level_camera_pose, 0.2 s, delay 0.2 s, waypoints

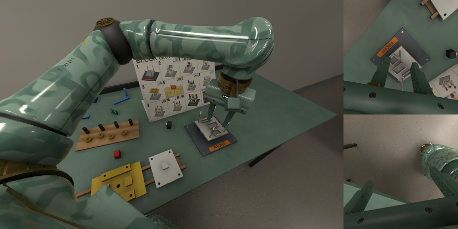R 438 247 -9, 0 100 1, -52 1 -85, 110. L 148 277 247, 1 100 0, -83 1 56, 40. Base. Head 29 46. Camera 445, 0 72 70, 100 0 0
R610562248500600501448501415110 L537569312501600500417501556040 B500500500 E500500

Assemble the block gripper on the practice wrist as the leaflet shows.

R610562248501600500448501415110 L525568318500600500414500551040 B500500499
